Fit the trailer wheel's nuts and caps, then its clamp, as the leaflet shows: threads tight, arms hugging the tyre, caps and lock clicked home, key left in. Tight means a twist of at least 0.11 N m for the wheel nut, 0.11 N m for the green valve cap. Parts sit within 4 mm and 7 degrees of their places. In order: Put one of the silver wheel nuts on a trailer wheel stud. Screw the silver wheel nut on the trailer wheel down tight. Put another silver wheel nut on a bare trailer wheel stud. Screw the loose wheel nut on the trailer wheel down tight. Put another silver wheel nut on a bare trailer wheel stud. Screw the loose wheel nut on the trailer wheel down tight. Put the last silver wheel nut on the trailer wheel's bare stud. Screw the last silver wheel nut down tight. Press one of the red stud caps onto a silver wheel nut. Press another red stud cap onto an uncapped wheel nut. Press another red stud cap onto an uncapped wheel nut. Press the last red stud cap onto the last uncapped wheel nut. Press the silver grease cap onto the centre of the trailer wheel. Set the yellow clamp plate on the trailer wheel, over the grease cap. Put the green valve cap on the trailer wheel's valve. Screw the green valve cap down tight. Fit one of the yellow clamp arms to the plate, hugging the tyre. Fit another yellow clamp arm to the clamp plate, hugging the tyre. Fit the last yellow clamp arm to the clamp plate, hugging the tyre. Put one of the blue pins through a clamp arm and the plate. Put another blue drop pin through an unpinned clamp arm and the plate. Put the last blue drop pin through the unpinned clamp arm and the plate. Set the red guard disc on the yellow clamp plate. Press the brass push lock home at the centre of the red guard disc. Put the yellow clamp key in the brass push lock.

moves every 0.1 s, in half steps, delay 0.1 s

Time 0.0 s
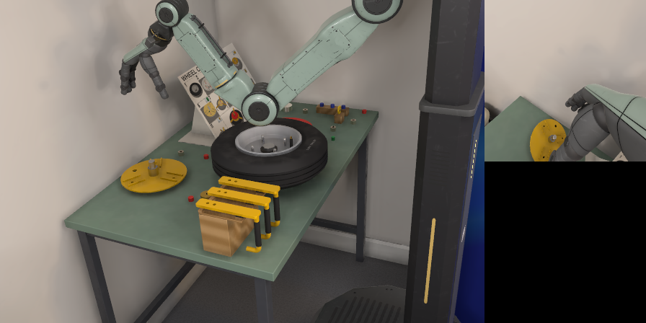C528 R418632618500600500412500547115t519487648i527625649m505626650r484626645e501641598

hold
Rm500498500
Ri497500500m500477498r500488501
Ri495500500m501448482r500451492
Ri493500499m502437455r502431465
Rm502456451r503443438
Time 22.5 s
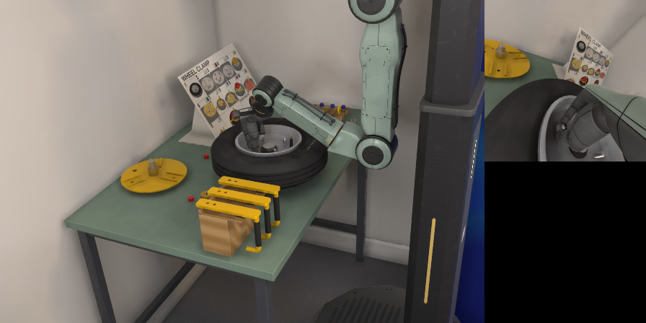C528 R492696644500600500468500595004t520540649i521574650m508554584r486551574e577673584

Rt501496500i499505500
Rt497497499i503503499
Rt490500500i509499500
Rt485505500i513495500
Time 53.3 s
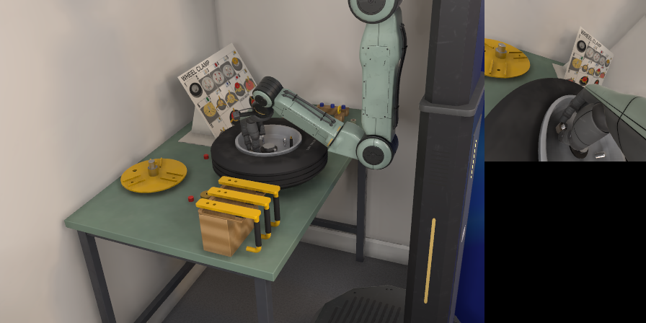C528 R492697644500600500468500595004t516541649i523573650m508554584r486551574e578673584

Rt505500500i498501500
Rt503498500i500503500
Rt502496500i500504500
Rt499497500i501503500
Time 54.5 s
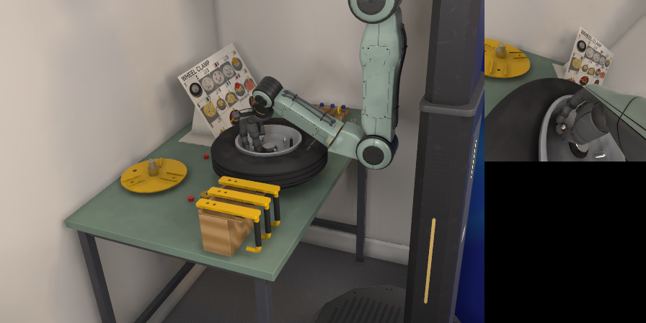C528 R492696644500600500468500595000t506547649i533567650m508554584r486551574e578673584

Rt510505499i496494497
Rt510506499i495494497
Rt511507498i495493497
Rt511508497i495493497
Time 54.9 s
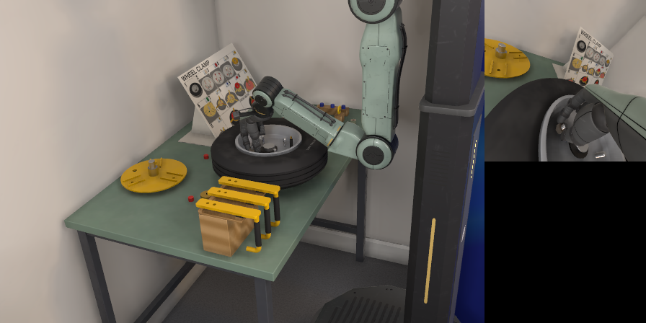C528 R492696644500600500468500595000t510544649i529570650m508554584r486551574e578673584

Rt512508496i495492496
Rt511510496i495491496
Rt511511497
hold
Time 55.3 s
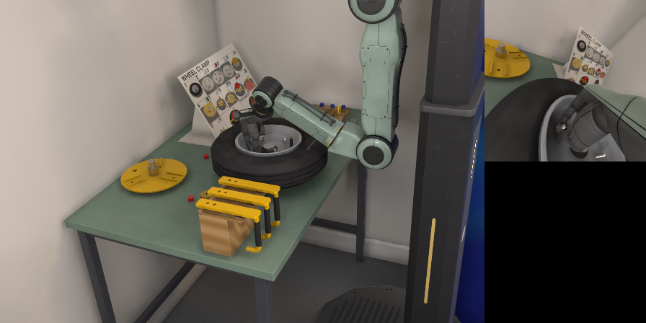C528 R492697644500600500468500595004t517540649i522573650m508554584r486551574e578673584

Rt504499500i499502500
Rt502496499i499505500
Rt500496499
Rt495498500i504502500
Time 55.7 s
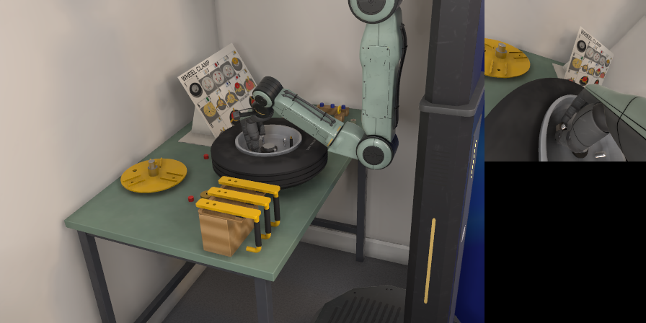C528 R492697644500600500468500595009t521537648i521577650m508554584r486551574e578673584

Rt488501500i510498500
Rt485506500i513494500
Rt488508500i511493500
Rt496509500i504493500
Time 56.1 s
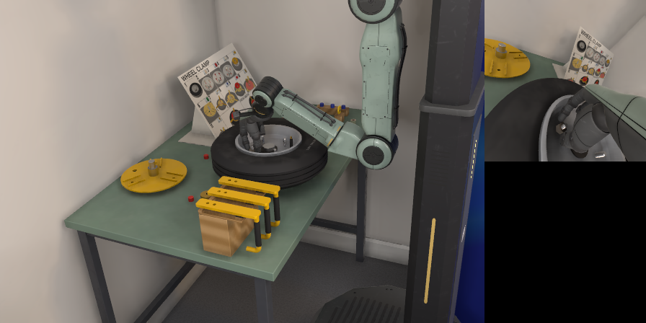C528 R492696644500600500468500595005t507540649i533574650m508554584r486551574e578673584

Rt504510499i497491498
Rt509511499i494489497
Rt510506500i495493498
Rt510505499
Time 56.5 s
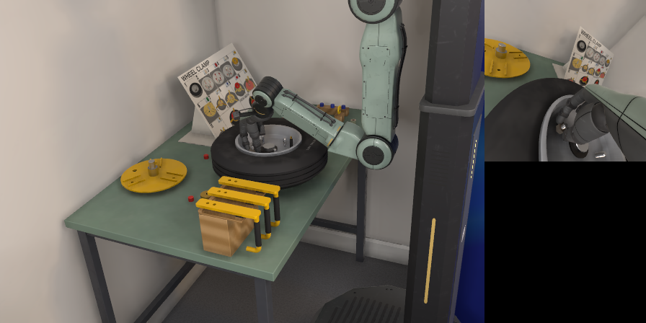C528 R492696644500600500468500595000t507547649i532568650m508554584r486551574e578673584

Rt510506499i496494498
Rt511506498i496493497
Rt511507497i495493496
Rt512508497i495492496
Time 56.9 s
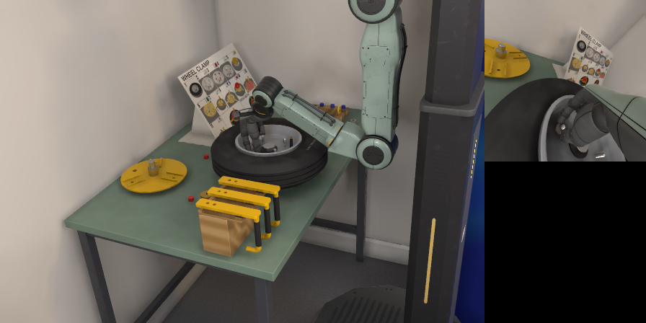C528 R492697644500600500468500595000t511543649i529571650m508554584r486551574e578673584

Rt511509497i495491497
Rt511510497i496491497
Rt511511497
Rt507499500i498501500
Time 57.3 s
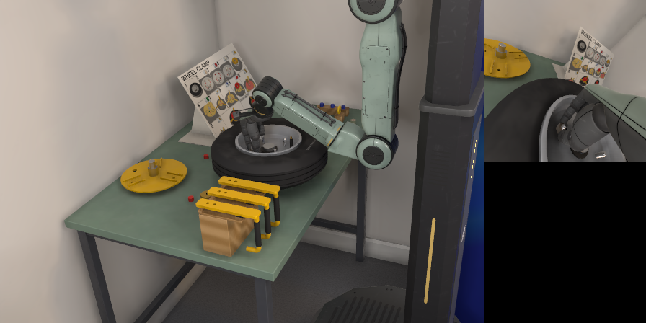C528 R491697644500600500468500595003t516541649i522573650m508554584r486551574e578673584

Rt505497500i498504500
Rt504496500i499505500
Rt498497500i501503500
Rt491500500i507500500
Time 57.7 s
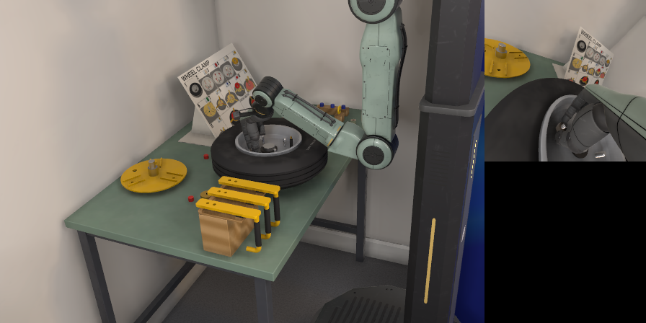C528 R492697644500600500468500595010t520536649i521578650m508554584r486551574e578673584

Rt486505500i513496500
Rt486508500i513493500
Rt493508499i507492499
Rt502509499i500491498
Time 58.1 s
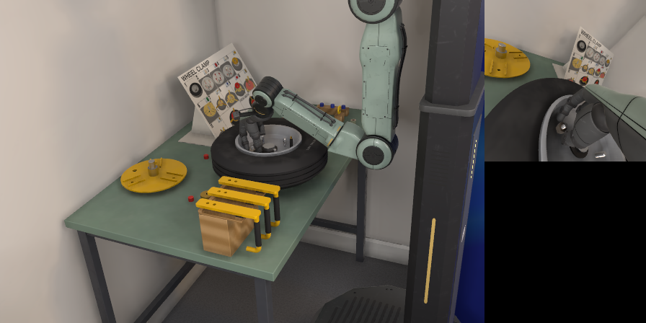C528 R492697644500600500468500595001t504543649i536571650m508554584r486551574e578673584

Rt508511498i495489497
Rt509511499i494489497
Rt510507500i495493498
Rt511506499
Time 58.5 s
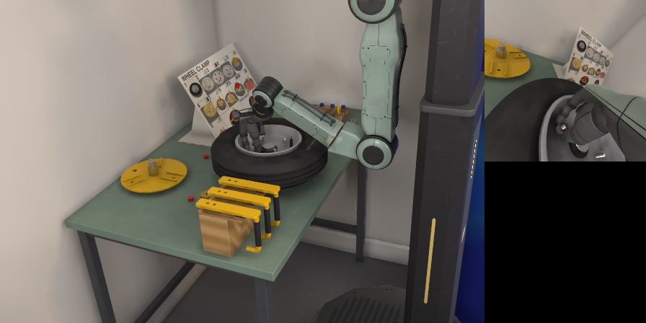C528 R491696644500600500468500595000t506546649i533569650m508554584r486551574e577673584

Rt512507499i495493497
Rt513507498i494493497
Rt514507497i494492496
Rt514508497i495491496
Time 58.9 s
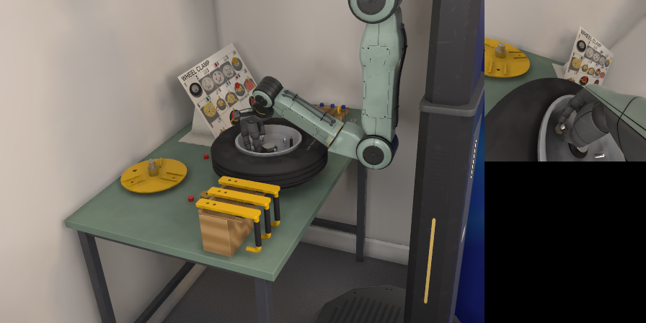C528 R492697644500600500468500595000t508545648i528571651m508554584r486551574e578673584

R497500497t514508497i496490496
Rt514509498i497490497
hold
Rt506508498i500492498
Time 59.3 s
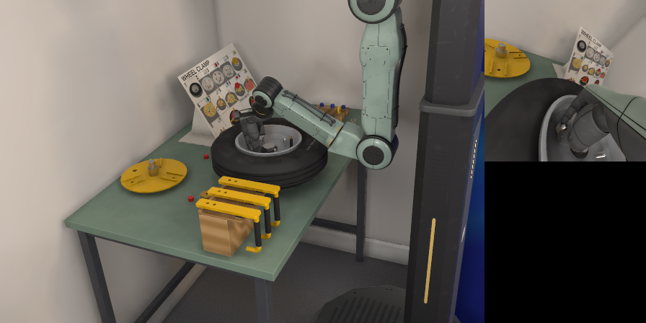C528 R492697644500600500468500595003t516541648i521573650m508554584r486551574e578673584

Rt505500499i499500499
Rt505495500i499505500
hold
Rt501498500
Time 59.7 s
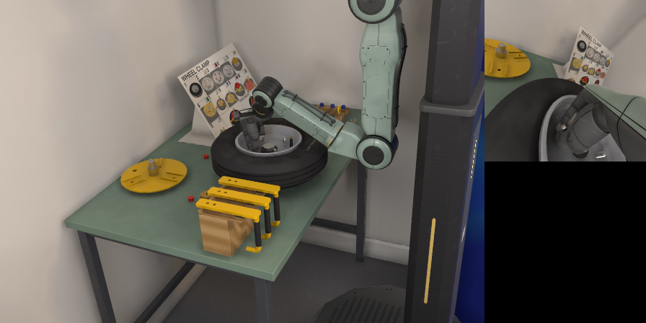C528 R492697644500600500468500595010t521537648i521577650m508554584r486551574e578673584

Rt499499500
Ri501500500
Rt501500500i500499500
Rt500499500m500500502r500499502
Rr501498505
Rt499499500m500500503
R500500500500496500500t499499500i500501500
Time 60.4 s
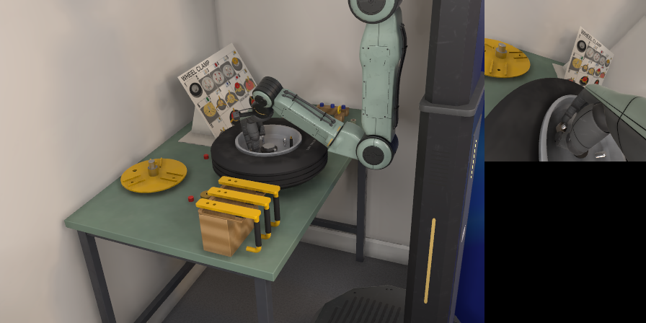C528 R492697644500600500468500595011t520535648i521577650m508554585r486550577e578673584

R499500503500484500500m499500502
R499502503500476500500
R501500502500474500500m500499501
R500500500500474500500m500499501
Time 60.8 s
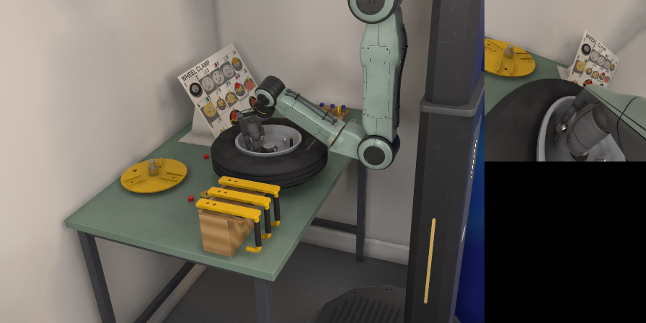C528 R491697644501600500456500590012t519535648i521578650m508554588r487549579e579673582

R500500500499474503500m500499501
R500500500499480503500m500499501
R500500500500490500500
hold
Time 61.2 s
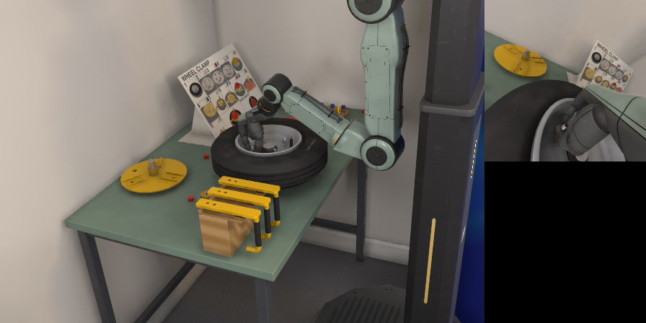C528 R491697644500600500442500582012t519535648i521578650m508553589r487549579e581673581

R500500500
Rt500502500i500496500
Rt500504500i500494500
Rt500504500i500494500
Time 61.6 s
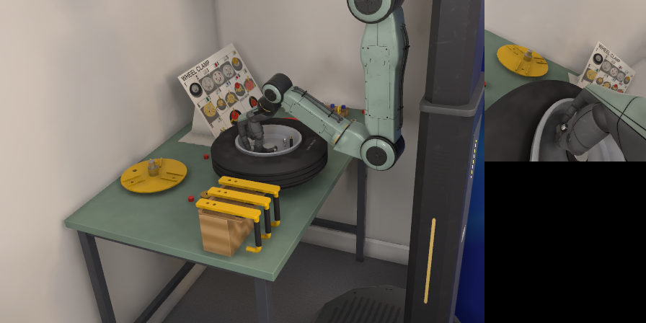C528 R491697644500600500441500581009t520536648i521576651m508552589r487549579e581673581

Rt500504500i501494500
Rt500502499i501495498
Rt501512496i502486495m500500497r500500498
Rt502521493i504478491m500500496r500500496
Rt502524492i504476490m500500496
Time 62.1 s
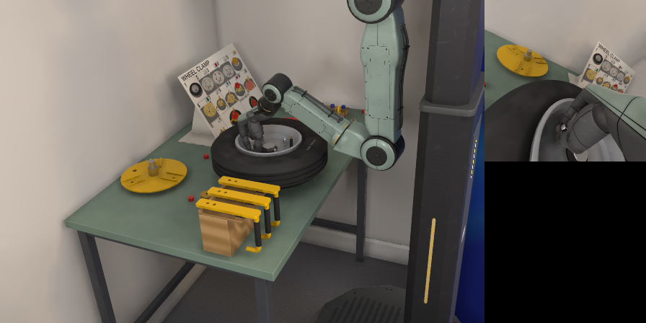C528 R491697644500600500441500581004t520539648i521571650m508552588r487549578e581673581

R500498500500506500500m500500496r500500497
R500498500500520500500m500500496r500500497
R500498500500530500500m500500496r500500497
R500498500500534500500m500500496r500501497
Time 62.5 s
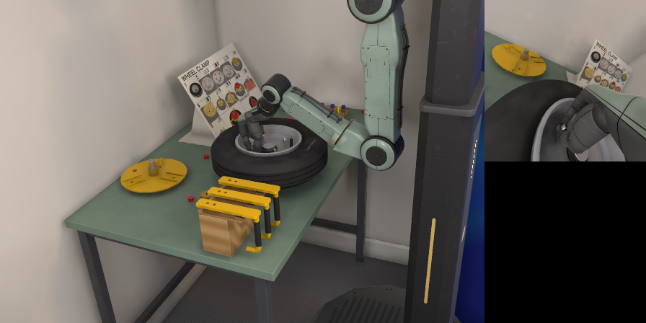C528 R491697644500600500447500585003t519539648i521571650m508553583r487549574e580673582

R502498499500534500500t505523492m500500496r500501497
R502498499500534500500
R502498499500534500500m500501497r500501497
R502498499499534498500t508523492i504477491
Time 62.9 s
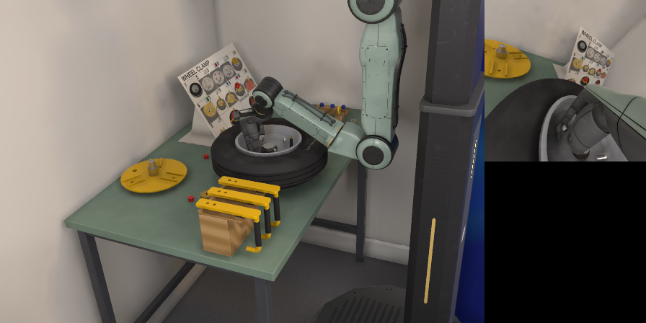C528 R491697644499600500471500596003t515539648i521571650m508553578r487550570e577673584

R502498499499534498500
R502498499499536498500t510523492r499501499
R504498498499536498500
R504498498500534500500
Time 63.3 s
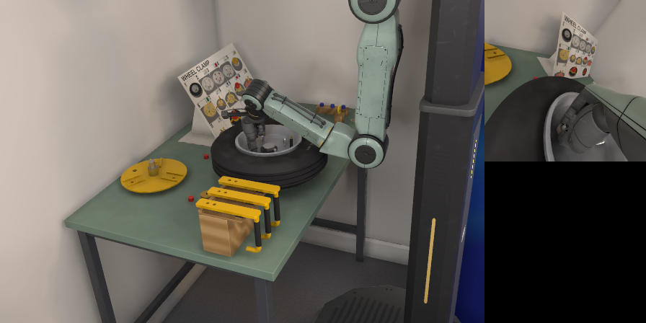C528 R491697644499600500496500600003t514539648i521570650m508554576r487551568e571673586

R504498498500528500500t512524492
hold
R504498498499504498500
Rt515524492
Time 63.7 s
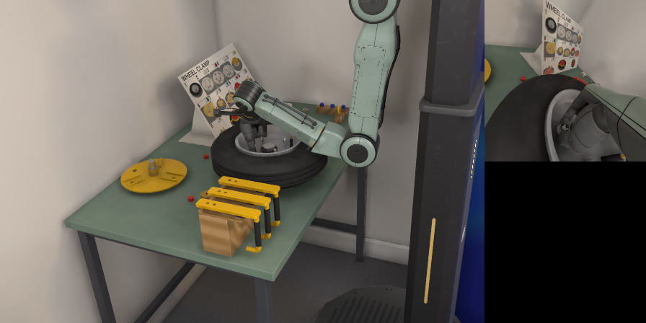C528 R491697644499600500515500599004t513539648i521570650m508554576r486552567e567673588

R503498497499502498500
hold
hold
R502498499500500500500t516524491i504478491
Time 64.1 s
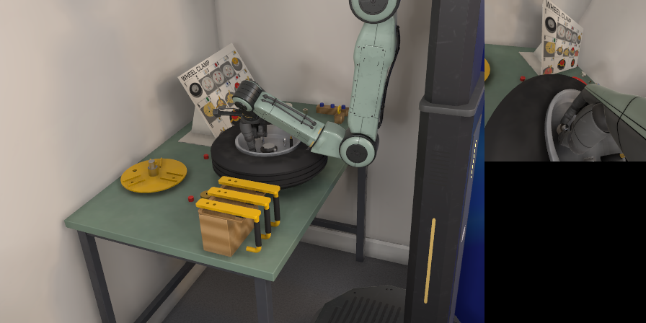C528 R491697644500600500515500599004t514539648i521571650m508554576r486552567e566673588

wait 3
Rt515523492i503479492
Rt508511497i501490497
Rt499500500i499500500
R499498498t500499500i499501500
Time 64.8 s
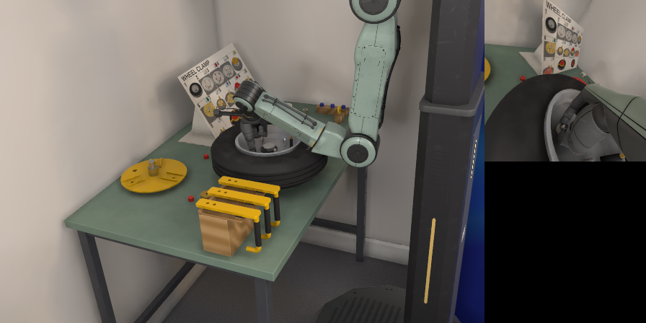C528 R491697644500600501515499599004t515539648i523571650m508554576r486552567e567673588

hold
Rt501499500i500500499
R502500499t501499500i500500499
Rt501496500i500503500
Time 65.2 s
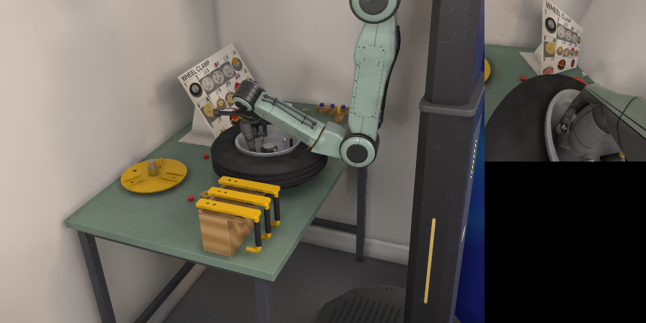C528 R491697644500600501515500599007t514537648i522574650m508554576r486552567e566673588

Rt500497500i499503500
hold
Rt501500500m500499504r500499503
Rt503500501i499501500m500499508r500499506
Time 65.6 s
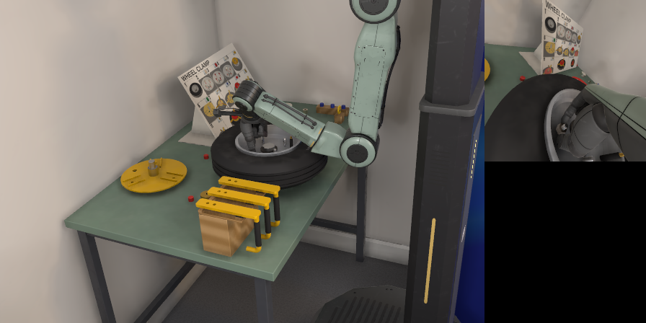C528 R491697644500600500515500599012t514534648i522577650m508554576r486552567e566673588

R500498500t504500501m500497506r500499506
R500492500m500500507r500499506
R500486500t502500500m500501506r501499505
R500480500r501498505
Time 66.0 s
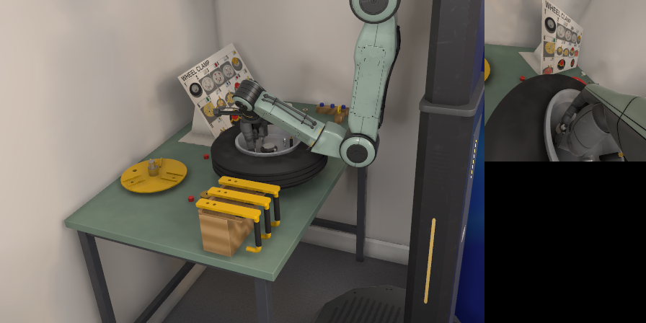C528 R491696644500600500515500599011t518534649i521578650m508552586r486550576e566672588

R500476500
R500472500m500500501
R500470500t500499500i499501500
R505468513499498498500t500496500i499504500
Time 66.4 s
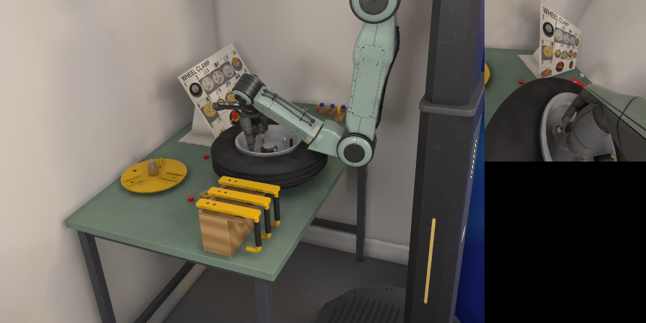C528 R491690644499600501515500599012t519534648i521578650m508552589r487548579e563672589

R516466532499492498500
R526474556500486500500
R538490579500484500500
R545500590500484500500
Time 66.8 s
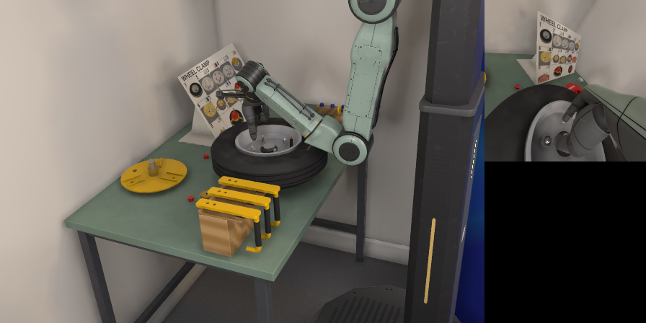C528 R495684651500600500510500600017t519530649i520581650m508553589r487548579e563672590

R546500593500484500500
R546500593503484501500
R546500593503484501500
R546500593502484499500
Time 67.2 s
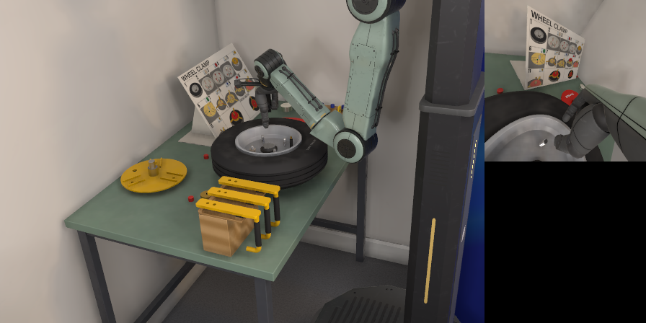C528 R504684671500600499497501600018t519530649i520581650m508553589r487548580e565672593

R545500596502484499500
R545500596503486501500
R544500594503486501500
R546500593503486501500
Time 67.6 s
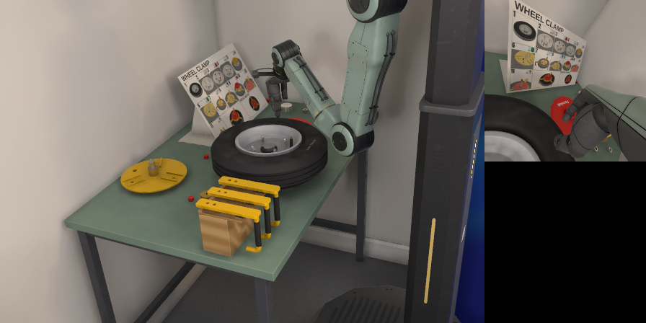C528 R516684695500600499483501599018t519530649i520581650m508553589r487548580e563670605

R546500593502488499500
R544500594502488499500
R545500596503488501500
R545500596503488501500
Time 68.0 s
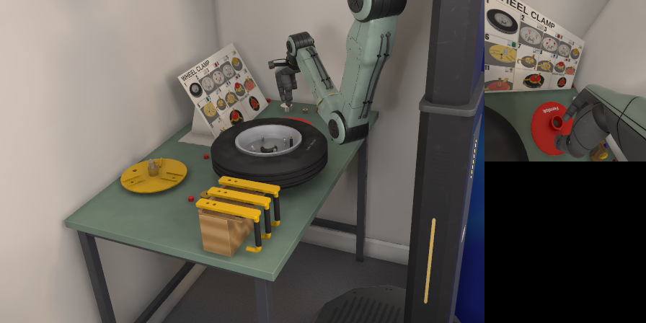C528 R525684713500600499475501597018t519530649i520581650m508553589r487548580e563668615

R544500594502488499500
R544504594502490499500
R544508594503492501500
R544518592503490501500
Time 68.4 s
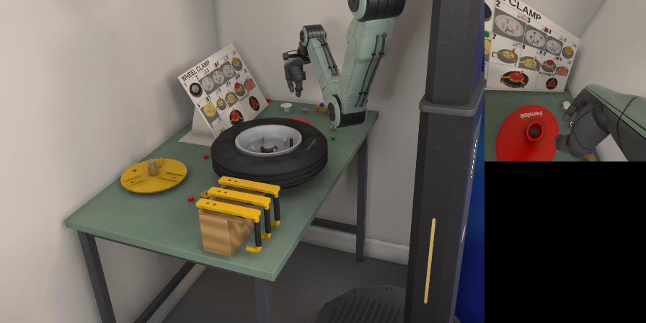C528 R535684734500600499466501594018t519530649i520581650m508553589r487548580e565662631

R542530589503490501500
R539544581502492499500
R535554572502494499500
R528564560503494501500
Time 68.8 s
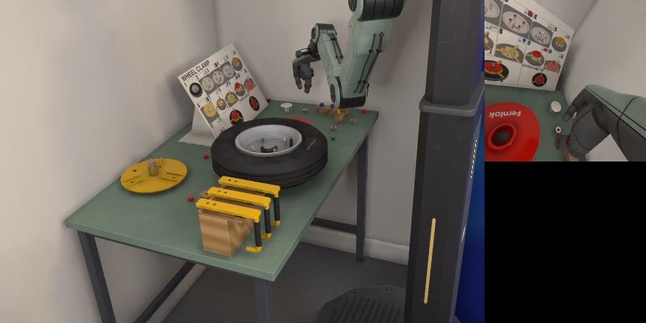C528 R545692755500600499458501591018t519530649i520581650m508553589r487548580e569651648

R521572545503494501500
R515570530503494501500
R507562517
R501544506504498498500
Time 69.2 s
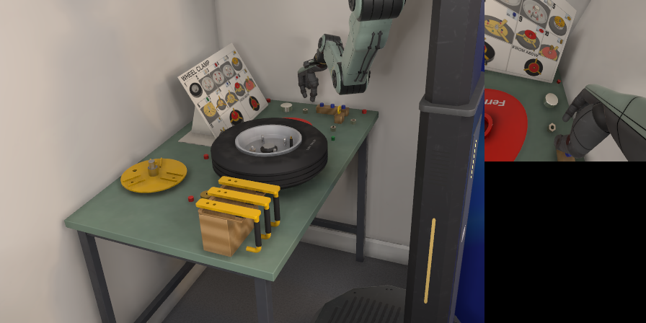C528 R550705764500600499454501589018t519530649i520581650m508553589r487548580e571646654

R498522501
hold
hold
hold
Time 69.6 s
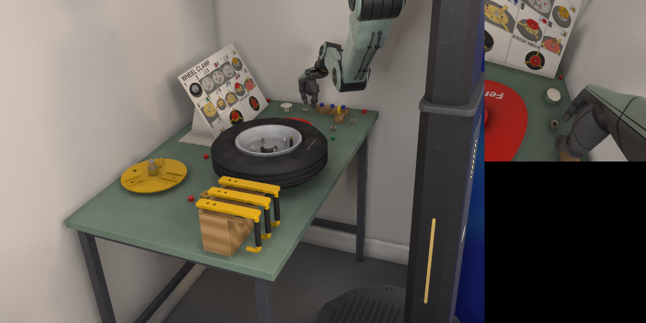C528 R550711765500600500454500589018t519530649i520581650m508553589r487548580e571646655

hold
R490508502
R484514504
R483518505498500501500
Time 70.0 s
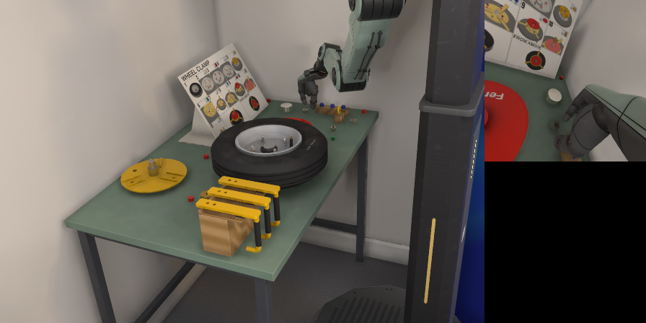C528 R548712765500600500454500589018t519530649i520581650m508553589r487548580e571645655

R483518505
R490518502
R497518499t500502500i500499500
R500516500t501506500i501496500
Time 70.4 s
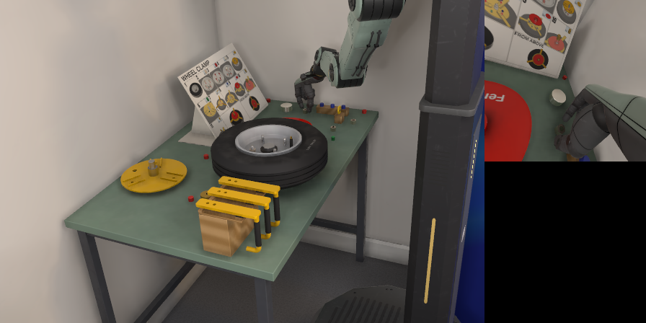C528 R546717766500600499454501589018t519530649i520581650m508553589r487548580e569643657

R500512500
R500506500t500505500i500496500
Rt500503500i500496500
Rt500503500i500496500
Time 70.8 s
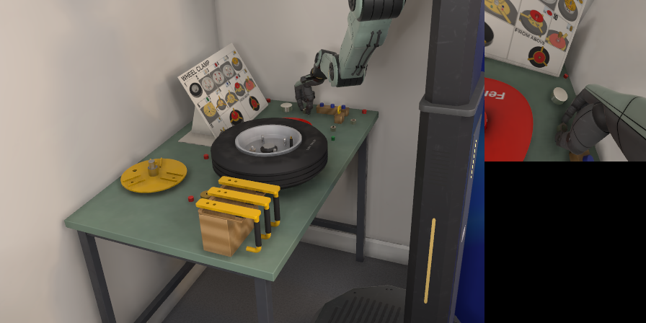C528 R546718766500600500454500589009t520536649i521577650m508552589r487548580e569642658

Rt500504500i501495500
Rt500504500i501495500
R499502498500500500500t499500500i500499500
Rt500503499i500496499m500500499r500500499
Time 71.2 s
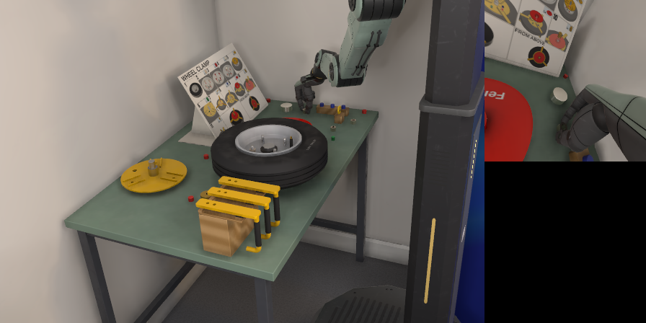C528 R546718766500600500454500589005t519539649i521574651m508553589r487548580e569643658

Rt501508497i501492497m500500496r500500497
Rt502511497i502489497r500500496
R500500500t501510497m500500496r500500496
Rt501511497i502489497m500500496r500500497
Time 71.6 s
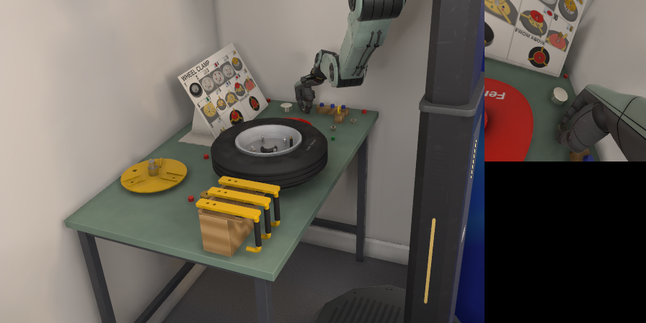C528 R546718766500600500454500589004t520540648i521573650m508553585r487548575e569643658

Rm500500496r500500497
Rm500500496r500500497
Rm500500496r500501497
Rm500500496r500501497
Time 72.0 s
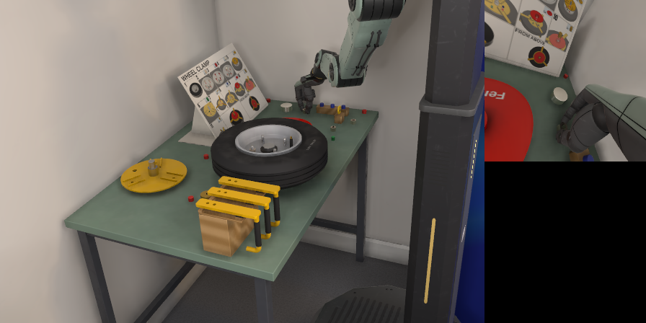C528 R546718766500600500454500589004t519540648i522573650m508553580r487549571e569643658

hold
Rm500501497r500501498
R500498500
R500494500
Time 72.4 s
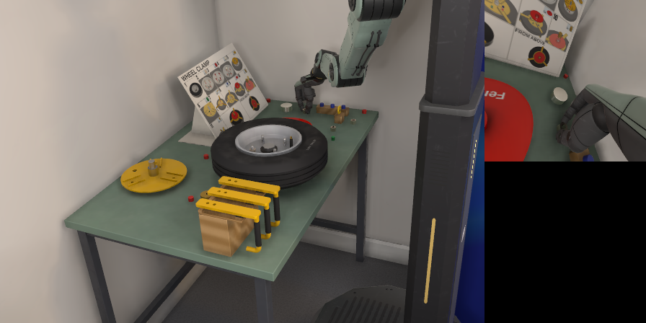C528 R546718766500600500454500589004t519540648i522573650m508554576r487550569e569643658

R500488500t502510497r499502499
R500478500
R500468500
R498452494500494500500
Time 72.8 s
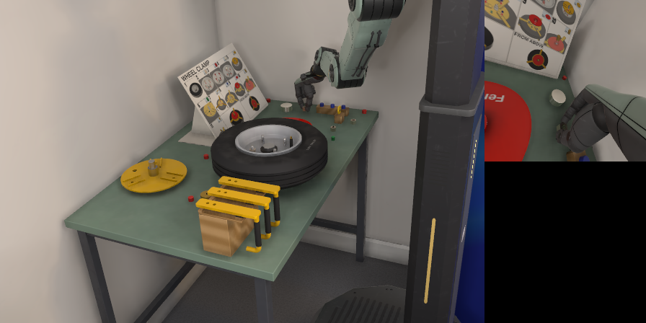C528 R546714766500600500454500589004t520540648i522573650m508554575r486552568e570644657

R495438489500486500500
R490424476500482500500
R484416461498478501500
R476420445498476501500
